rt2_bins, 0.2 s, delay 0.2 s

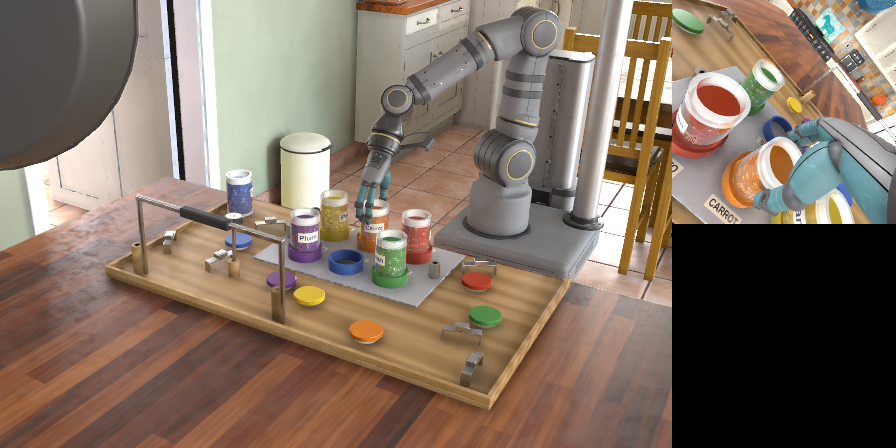R 341 -160 89, 0 0 -100, 100 0 0, 57, tips 13 6 105, 20 76 106, 5 75 105. Base. Camera 1581 474 705, -78 -46 -42, -51 86 2

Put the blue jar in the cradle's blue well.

0 128 98 142 128 128 102 38 128 129 128 128 127 128 128 128 128 128 128 128
